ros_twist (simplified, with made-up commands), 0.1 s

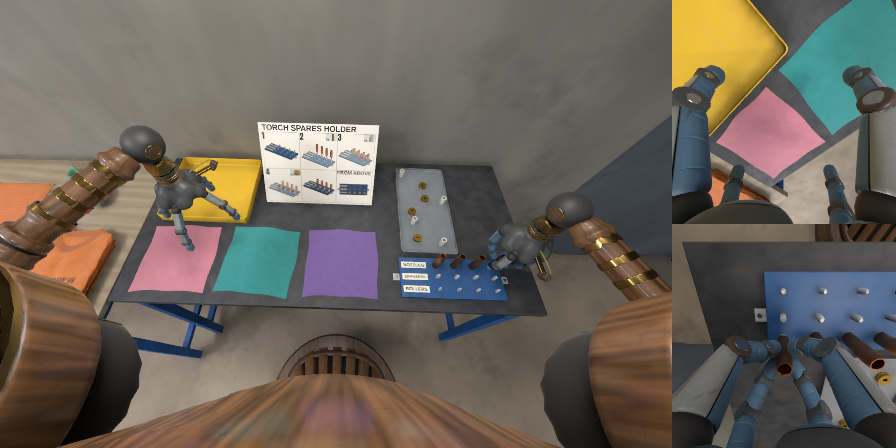R 446 -513 83, 0 0 -100, 71 71 0, 17, tips 0 -19 179, 19 0 179, 0 17 179, -18 -1 178. L 528 441 168, 0 0 -100, 0 -100 0, 195, tips 0 110 179, 110 0 179, 0 -110 179, -110 0 179. Base. Camera 102 2 847, 51 2 -86, 3 -100 0

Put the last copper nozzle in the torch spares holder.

right_twist: {linear: {x: -0.003, y: -0.003, z: -0.039}, angular: {x: 0.00, y: 0.00, z: 0.00}}
right_gripper: {position: 0.002}
right_thumb: {thumb_x: 0.000, thumb_y: 0.000, thumb_z: 0.000}
right_index: {index_x: 0.000, index_y: 0.000, index_z: 0.000}
right_middle: {middle_x: 0.000, middle_y: 0.000, middle_z: 0.000}
right_ring: {ring_x: 0.000, ring_y: 0.000, ring_z: 0.000}
left_twist: {linear: {x: 0.000, y: 0.000, z: 0.000}, angular: {x: 0.00, y: 0.00, z: 0.00}}
left_gripper: {position: 0.195}
left_thumb: {thumb_x: 0.000, thumb_y: 0.000, thumb_z: 0.000}
left_index: {index_x: 0.000, index_y: 0.000, index_z: 0.000}
left_middle: {middle_x: 0.000, middle_y: 0.000, middle_z: 0.000}
left_ring: {ring_x: 0.000, ring_y: 0.000, ring_z: 0.000}
cmd_vel: {linear: {x: 0.000, y: 0.000}, angular: {z: 0.00}}
